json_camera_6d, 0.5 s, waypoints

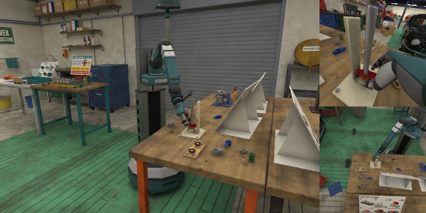R 169 101 1211, 51 86 2, -38 25 -89, 24, tips 14 19 124, 15 74 125, 7 43 69. Base. Camera 471, -2 -97 -26
{"arm": {"position": [0.169, 0.101, 1.211], "rotation": [0.771, -0.444, -0.456, -0.382, 0.250, -0.890], "gripper": 0.024, "thumb": [0.014, 0.019, 0.124], "index": [0.015, 0.074, 0.125], "middle": [0.007, 0.043, 0.069]}, "base": [0.000, 0.000, 0.000]}

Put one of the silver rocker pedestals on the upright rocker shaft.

{"arm": {"position": [0.142, 0.111, 1.173], "rotation": [0.755, -0.435, -0.490, -0.424, 0.247, -0.871], "gripper": 0.025, "thumb": [0.015, 0.020, 0.124], "index": [0.015, 0.074, 0.125], "middle": [0.006, 0.043, 0.074]}, "base": [0.000, 0.000, 0.000]}
